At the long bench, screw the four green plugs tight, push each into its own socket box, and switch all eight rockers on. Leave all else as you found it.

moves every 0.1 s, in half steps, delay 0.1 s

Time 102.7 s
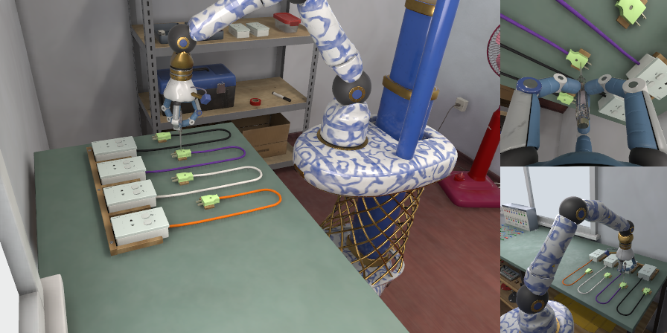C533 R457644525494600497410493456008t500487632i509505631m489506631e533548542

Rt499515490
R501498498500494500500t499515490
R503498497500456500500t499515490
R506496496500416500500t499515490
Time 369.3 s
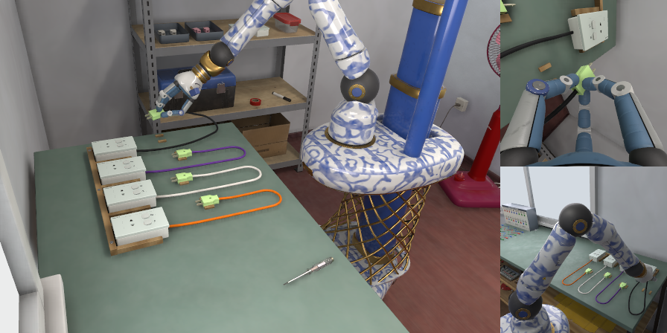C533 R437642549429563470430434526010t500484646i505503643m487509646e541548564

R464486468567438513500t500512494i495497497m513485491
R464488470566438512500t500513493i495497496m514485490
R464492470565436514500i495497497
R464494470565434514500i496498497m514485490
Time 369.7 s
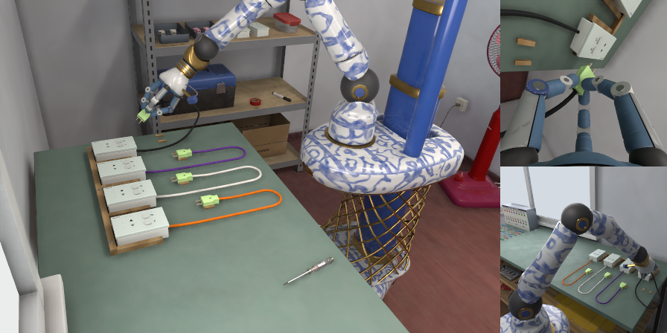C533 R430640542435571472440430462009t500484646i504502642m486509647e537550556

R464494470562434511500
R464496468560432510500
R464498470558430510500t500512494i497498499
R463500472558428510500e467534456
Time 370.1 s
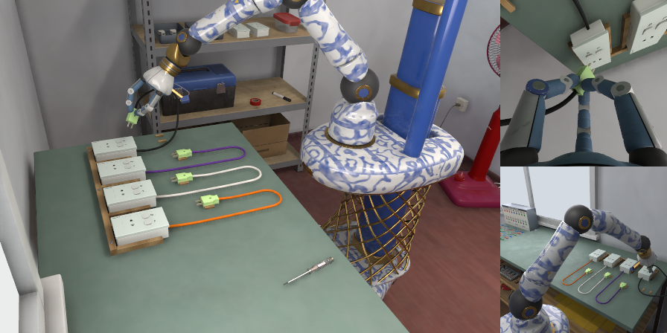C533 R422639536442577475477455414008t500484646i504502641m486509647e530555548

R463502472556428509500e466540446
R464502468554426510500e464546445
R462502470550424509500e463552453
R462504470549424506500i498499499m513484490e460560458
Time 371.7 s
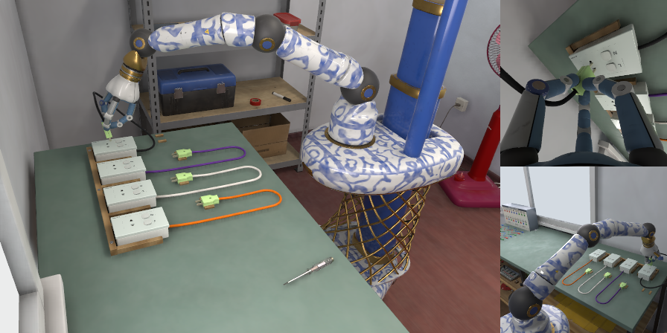C533 R407643523457588482575524438010t500484646i506503642m486509647e515578533

hold
R501500498499500502500
R502504494494500511500
R503508491489500519500
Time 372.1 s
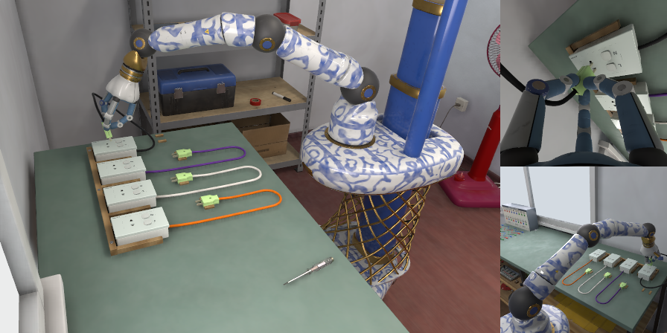C533 R407643523456588481574524438011t500484646i507504643m487509647e516576533

R506512489486500521500
R505514493490502516500t500508496i499500499
R503514497495502509500t500507497
R501510498
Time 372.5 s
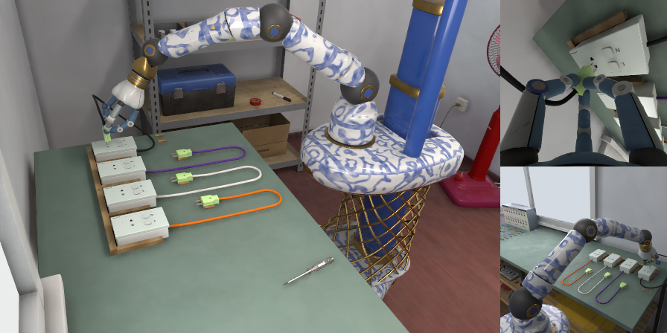C533 R408645521445580475570528435010t500484646i506503643m487509647e519570535

hold
hold
hold
hold
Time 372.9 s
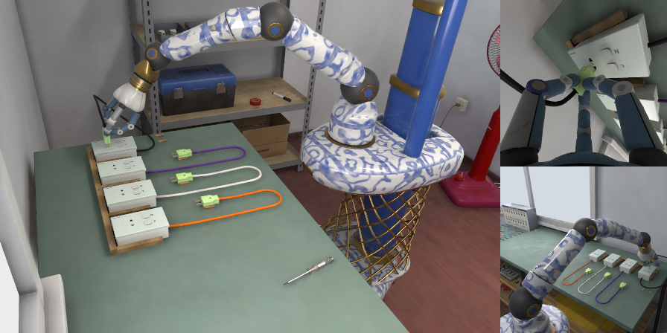C533 R408646521444579475570529435010t500484646i506503642m486509647e519570535

hold
R499498504
hold
R501500504
hold
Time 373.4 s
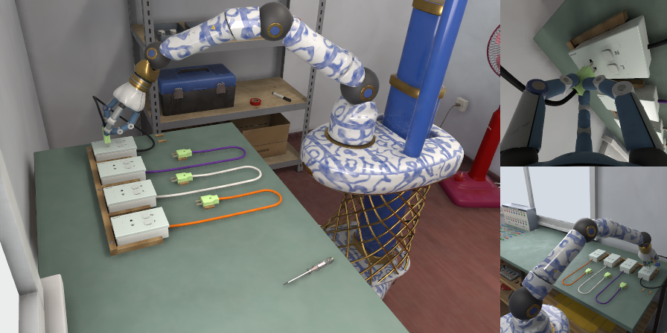C533 R408646521444579475570529435010t500484646i506503642m486509647e519570535

R499500504
R496502505
R498502506
R499502504t500508496
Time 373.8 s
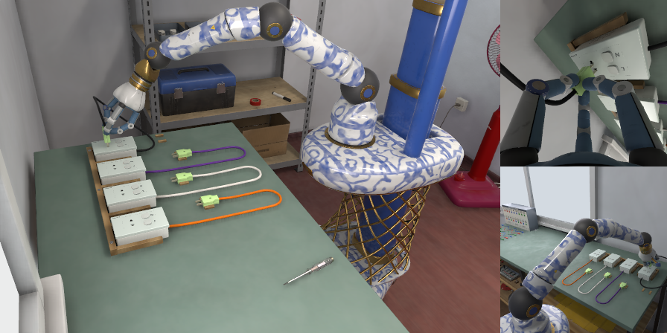C533 R407646522444579475570529435011t500484646i506503642m485509647e519570536

R500504500t500509496i498499500m510491495
R501508496t500510495i497498498m512490493
Rt500511495i495497497m513489492
Ri495497497m515488491
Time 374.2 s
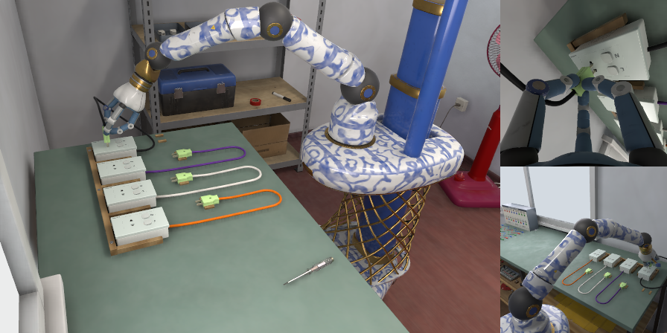C533 R407646522444579475570529435010t500485646i505503642m485508647e519570536

Rt499513494i494497496m516487490
Rt499513494
Rm516488490
Rt499512494
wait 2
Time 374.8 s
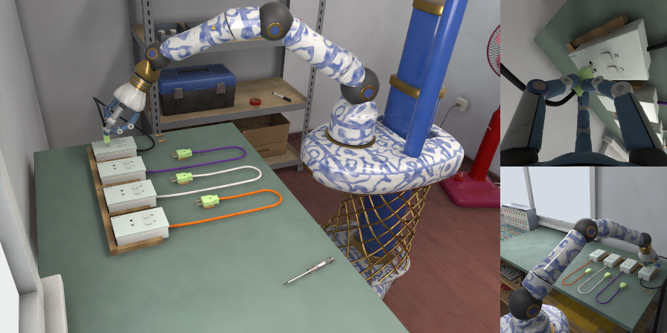C533 R407646522444579475570529435009t500485646i504502641m485508647e519570535

hold
R497500501500490500500
R497496503500482500500
R499496502500484500500
Rt499509496i502501502m511490494
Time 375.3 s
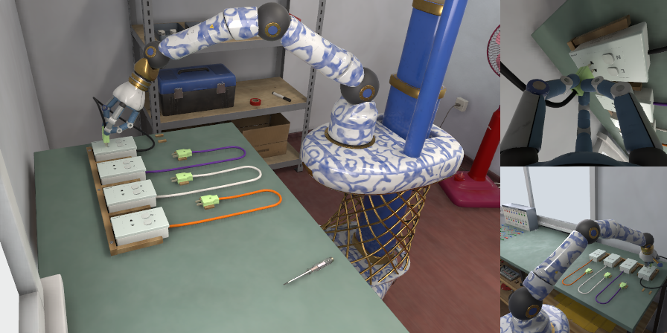C533 R407646523446579470575529441008t500485646i503502641m486509647e518571538

Rt499509496
R500502500t499509496m512489493
R499502502t499509496
R499500504t499509496i499500500
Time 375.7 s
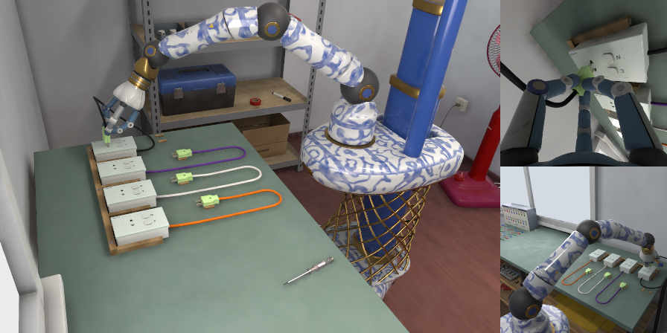C533 R407646522446579470576529441009t500485646i505503643m486510647e518571539

R498500506
R498502506
R499504502
R501508498t499509496i499499499m511489494
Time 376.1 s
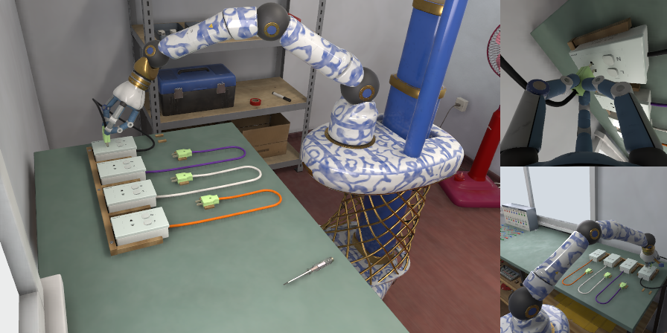C533 R407646523446579470576529441009t500485646i505503643m486509647e518571539

Rt499510495i497498498m512489492
Rt499511494i496497497m515488491
Rt499512494i494497496m516487490
Rt499512494
Rt499512494
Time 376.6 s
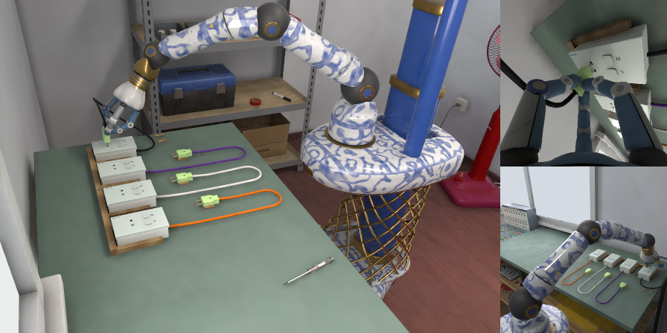C533 R407647523446579470576529441009t500485646i504503642m485509647e518571539

R501502498501504498500t499512494
R501496498501508498500
R501496496500508500500
R504496495t499510495i498499499m514488492
R505500498t499508496i501500500m511490493
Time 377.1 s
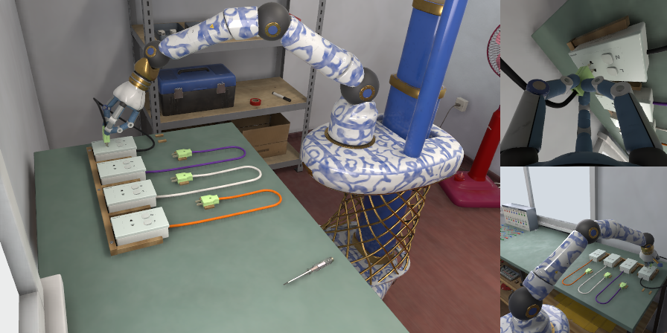C533 R408646522445579472573529438008t500485646i504502642m486510647e519570537

Rt499508496m511489493
R499502502t499508496m512488492
R499500504t499508496
R498500506
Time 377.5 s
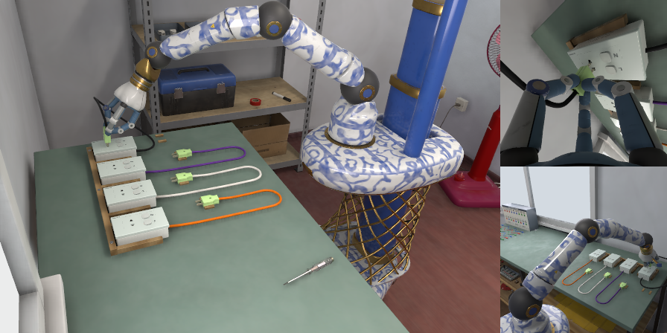C533 R408646522445579472573529438009t500485646i505503642m486510647e519570537

R498502506
R500504500
R501506496
Rt499509496i500501500
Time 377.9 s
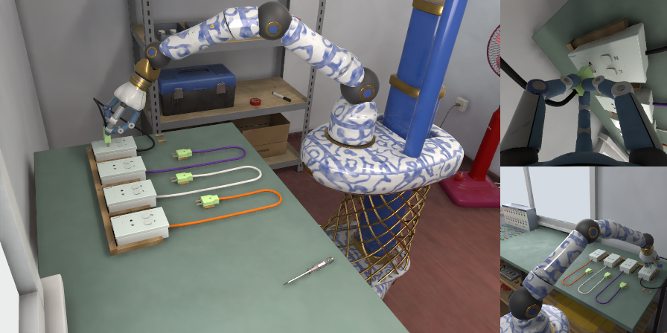C533 R408647523445579472573529438009t500485646i505503642m486510647e518571537

Rt499509496
Rt499509496
Rt500506497i502501501m508491495
hold
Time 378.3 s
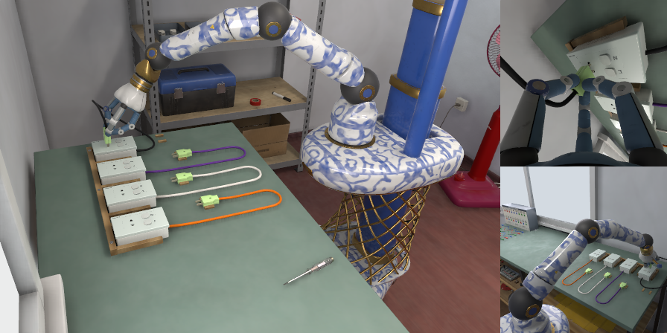C533 R408647523445579472573529438009t500485646i505504642m486510647e518571537

hold
R500504500t500509496i497498499m511489493
R500510500i496497498m512488492
R498514499t499510496
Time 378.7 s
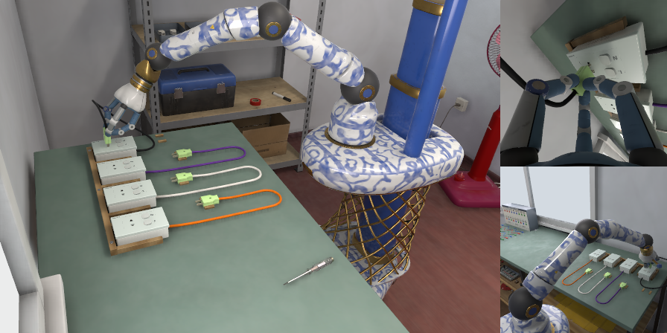C533 R408648523445579472573529438009t500484646i505503642m486509647e518571537

R498518499t499512495i496497498m514487491
R499518497t499514493i494496496m516485489
R501520498t499516492i491495494m519484487
R501524498t499518490i490494492m522483484
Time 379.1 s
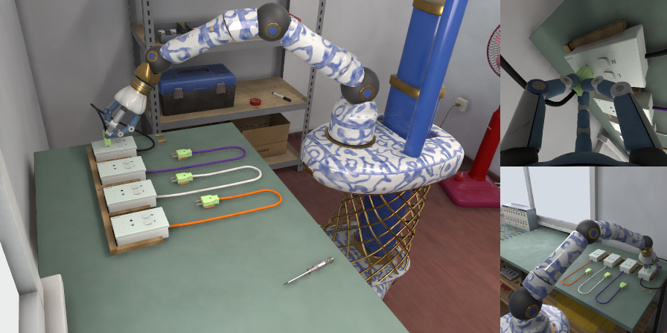C533 R408649522445578472573529438008t500484646i503502641m485508647e518571538

R501526498t499520489i488493491m525483482
R499524497t499521488i488493491m526483480
R500524500t499520488i490494492
R500526500t499520489i491494494m526483481
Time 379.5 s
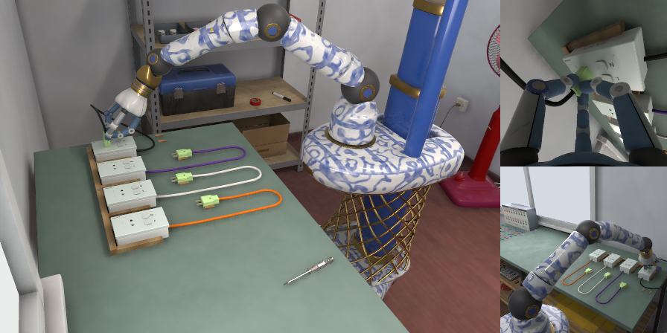C533 R408651522444578472573530438007t500484646i501501639m485507647e518572538

Ri489493492m528486481
hold
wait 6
R500512500
R500500500t500519490i488493491m526486483
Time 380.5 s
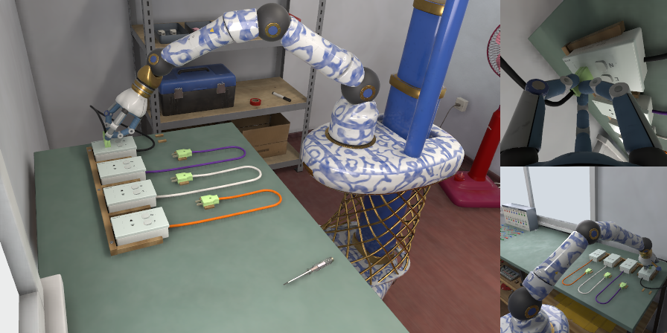C533 R408651523444578472572530438006t500484645i500500639m484507647e518572538

R500500500t500507497i496498497m509495495
Rt500499500i501500500m499499500
Rt500498500i502501501m498499500
Rt500498500i503502501m498500500
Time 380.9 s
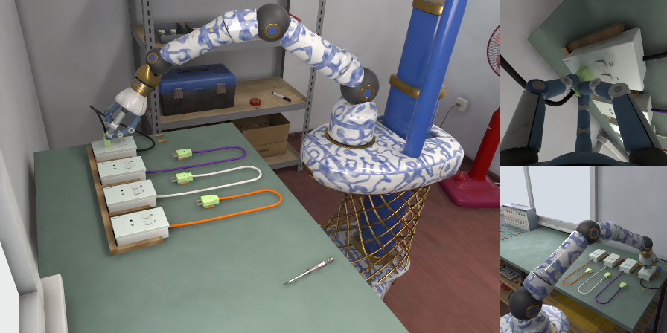C533 R408651523445579472573529438008t500483646i500500638m484509647e518572537

R500500500t500498500i504502501m498500500
Rt500494500i509505503m495502500
Rt500491500i515508505m494504499
Rt500494500i515508505m496503499
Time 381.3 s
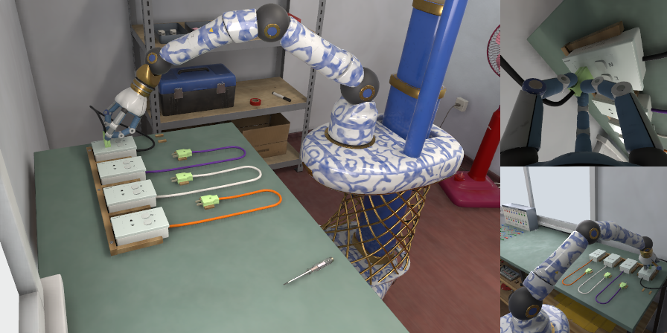C533 R408651523445579472573529438018t500478646i506504641m480510647e518572537

Rt500498501i512507505
Ri507504503m500501500
Ri504502501
Ri502501501
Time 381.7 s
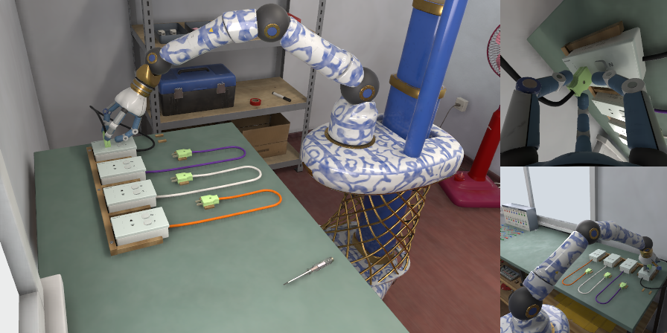C533 R408651523445579472573529438034t500474647i520512646m478513646e518572537

hold
hold
R506486502i501500500
R515470505
R528454510494506498500
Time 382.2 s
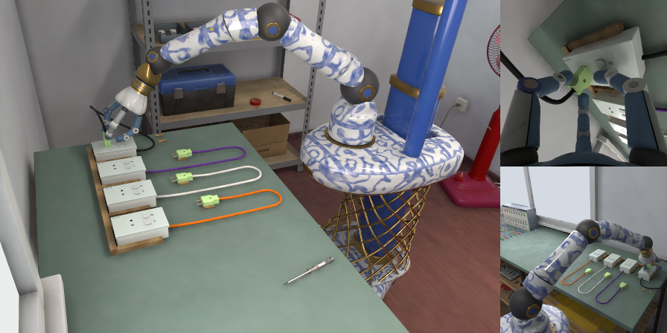C533 R409648523445579472573529438035t500475647i522512647m478513646e519569538

R538448513487518495500
R546460514474536491500
R554476510460552486500e545448510
R557490507451562483500e545452510
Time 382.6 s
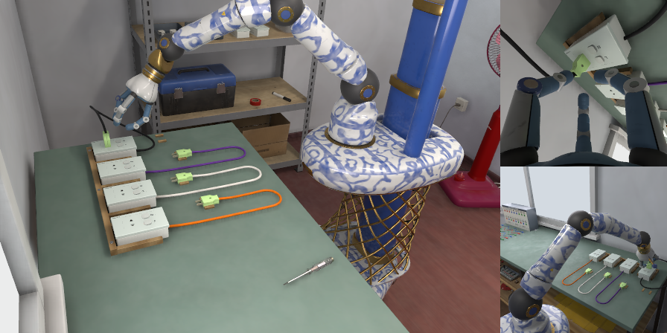C533 R418640526443577471557512419035t500475647i522512647m478513646e528559539

R559494506447568481500e545456510
R559498506446568479500
R561498507445566481500
R559500508443564480500
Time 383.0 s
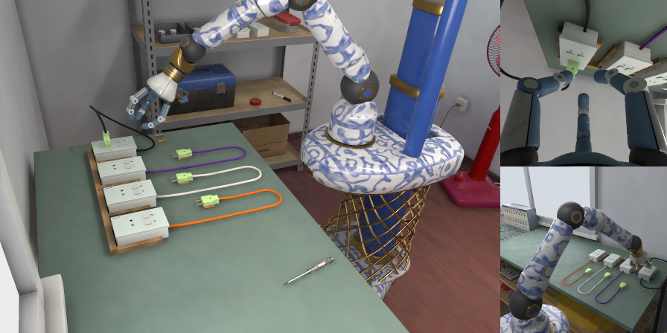C533 R429639527439573470517475405035t500475647i522512647m478513646e535552540

R559502506443564480500
R559504506442562479500
R561506507442562479500
R559508506439562481500
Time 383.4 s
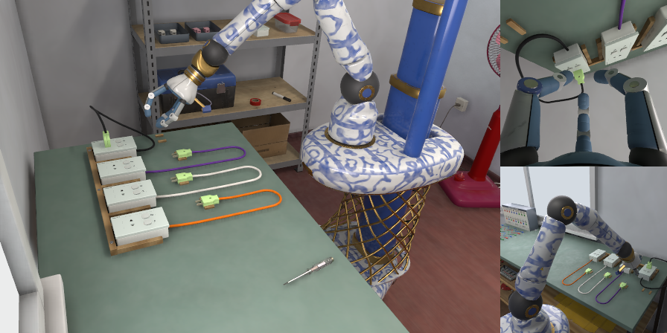C533 R443640529434569469465436432035t500475647i522512647m478513646e546544545

R559510506437562480500
R559512508437560480500
R559512508437558480500
R559514506435558479500
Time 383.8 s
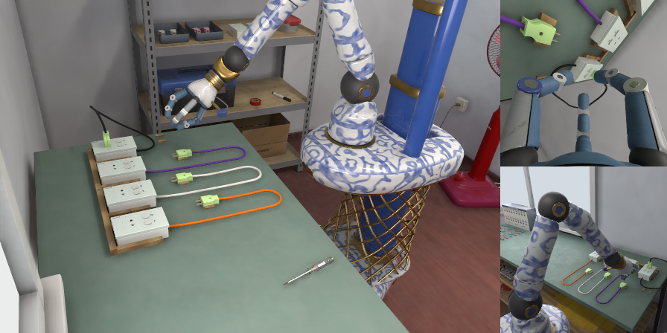C533 R456642530430564469436424487035t500475647i522512647m478513646e553540547

R559516506433556479500
R559516508433554479500
R557520507435552479500
R545534503445544483500
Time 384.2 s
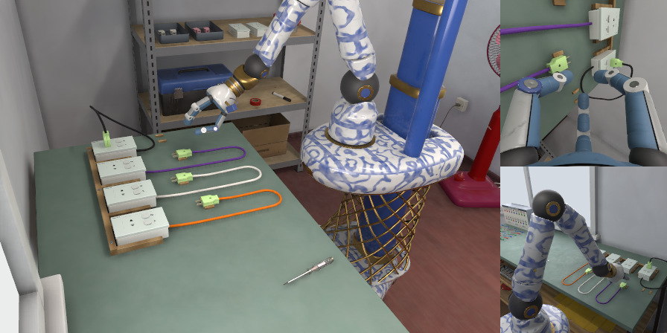C533 R468645532426559468433443548035t500475647i522512647m478513646e556539549

R530550500458532487500
R511554498475518491500
R499546497491508497500
R496528499
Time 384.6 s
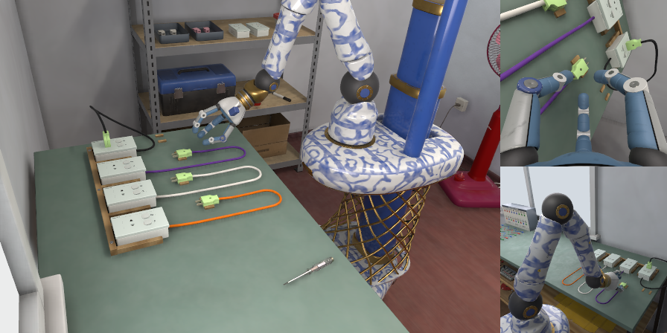C533 R472656531425557468440459569035t500475647i522512647m478513646e547543548

hold
hold
R500500500
R498502499
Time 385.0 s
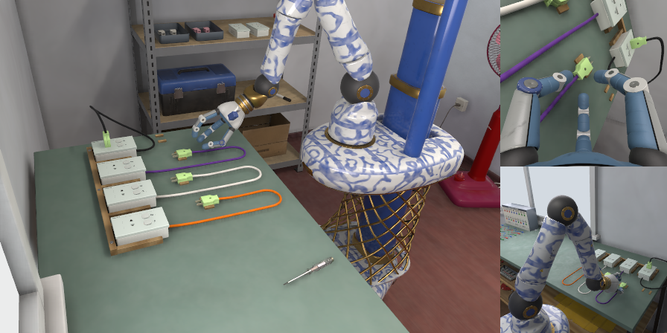C533 R471657531425557468440459569035t500475647i522512647m478513646e545544548

R489506496
R475514491
R463522489
R460524488
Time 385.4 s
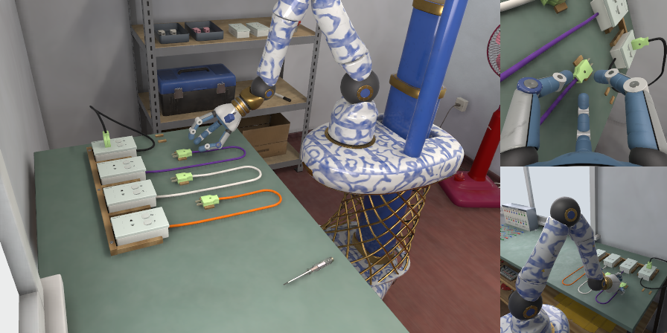C533 R468659530425558468440459569035t500475647i522512647m478513646e543546548

R470522489
R483520494
R492514497
R496510499
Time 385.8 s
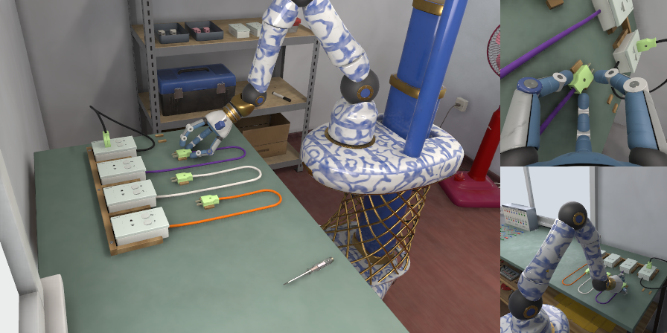C533 R462664529425557468440459568035t500475647i522512647m478513646e536551546

Rt500499500
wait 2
R498502499t500497501
R500498500t500501501i497499500m501498500
Rt500503501i495498500m503497500
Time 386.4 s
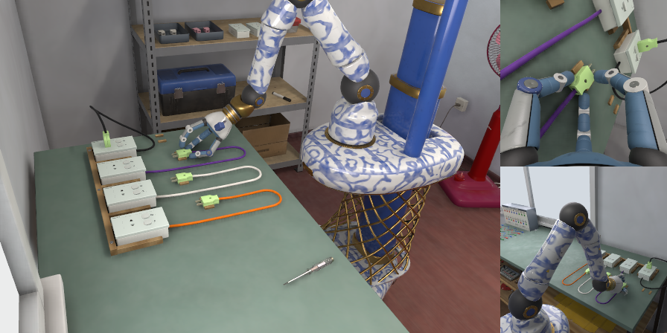C533 R462664528425557468440459569034t500476646i522512647m478513646e535551546

R501502503t500504500m506496500
Rt500505500i496497500m504498500
R502502501t500505500i496497500m505497500
R502502501t500505500i496497500m504498500
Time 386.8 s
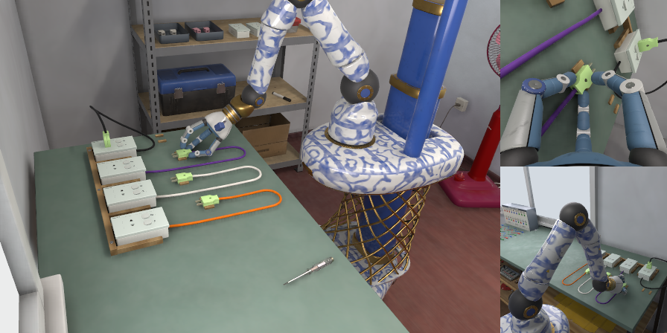C533 R462664529425557468440459569024t500480647i518510647m483510646e535551546

R502502501t500500499i495498500m499500500
R502502501t500499500i495498500m499500500
Rt500504499i497498498m504496498
Rt500509497i492495495m511492495
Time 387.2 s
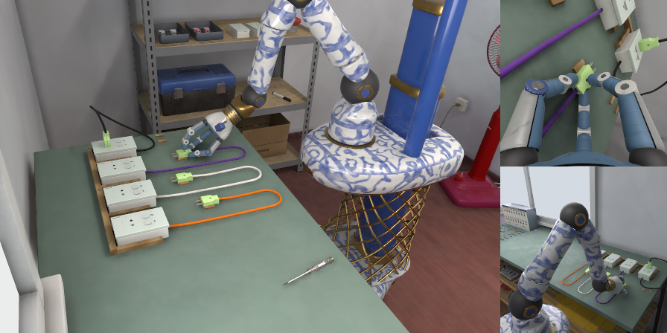C533 R463665529425557468440459569018t500483646i512507647m484511647e535551546

Rt500513494i488493491m517489491
Rt500513493i488493492m517488490
Rt500508496i497498498m509490494
R500498500i499499500
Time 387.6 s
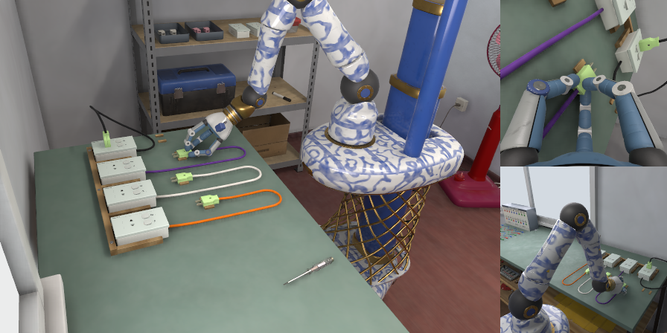C533 R463665529425557468440459569009t500485646i505503642m487511646e535552546

R500488500t500509496i498499500m509489494
R500474500m509488494
R500442500t500509496i499500499m508488494
R498416499504496501500i499500499
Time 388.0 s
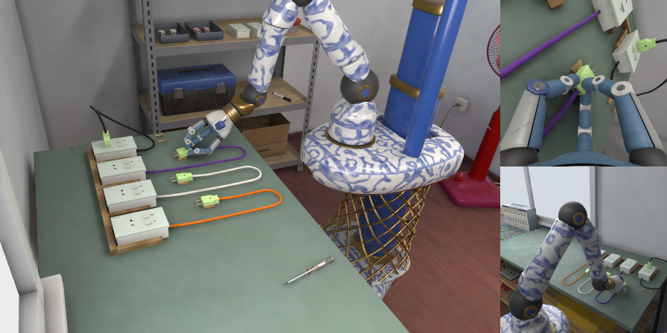C533 R463662529425557468440459569009t500485646i505503642m487511646e537550546

R490412492516488503500
R478424484532476507500
R467448474549462511500
R460470469563450514500m508487494
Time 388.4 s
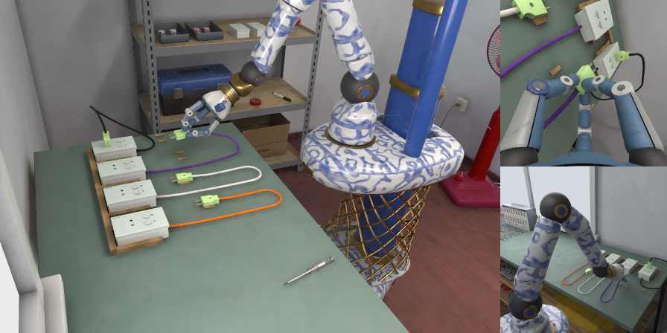C533 R461646527426559468435450558009t500485646i505503642m487510646e552541548

R455482465569444516500t500511495i497499499m510486492
R456484463567442515500t500512494i496498498m512485491e485508482
R459486466561444513500t500513494i495498498
R462490470555448511500i496498498m513485491
